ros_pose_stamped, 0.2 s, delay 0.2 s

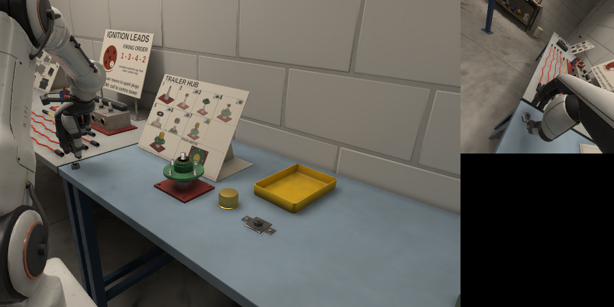R 397 612 65, 0 0 -100, 0 100 0, 38, tips 21 37 177, 33 96 178, 9 96 178, -14 57 94, -31 55 85. Camera 28 -462 492, 66 64 -39, 71 -71 2
pose: {position: {x: 0.3970, y: 0.6122, z: 0.0648}, orientation: {x: 0.002, y: 1.000, z: -0.002, w: 0.001}}
gripper: {position: 0.0382}
thumb: {thumb_x: 0.0213, thumb_y: 0.0368, thumb_z: 0.1767}
index: {index_x: 0.0335, index_y: 0.0961, index_z: 0.1781}
middle: {middle_x: 0.0090, middle_y: 0.0965, middle_z: 0.1776}
ring: {ring_x: -0.0138, ring_y: 0.0572, ring_z: 0.0938}
little: {little_x: -0.0306, little_y: 0.0552, little_z: 0.0847}

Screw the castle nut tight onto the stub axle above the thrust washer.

pose: {position: {x: 0.3975, y: 0.6131, z: 0.0563}, orientation: {x: 0.002, y: 1.000, z: -0.001, w: 0.001}}
gripper: {position: 0.0385}
thumb: {thumb_x: 0.0214, thumb_y: 0.0366, thumb_z: 0.1768}
index: {index_x: 0.0334, index_y: 0.0954, index_z: 0.1776}
middle: {middle_x: 0.0089, middle_y: 0.0961, middle_z: 0.1777}
ring: {ring_x: -0.0143, ring_y: 0.0573, ring_z: 0.0938}
little: {little_x: -0.0299, little_y: 0.0551, little_z: 0.0846}
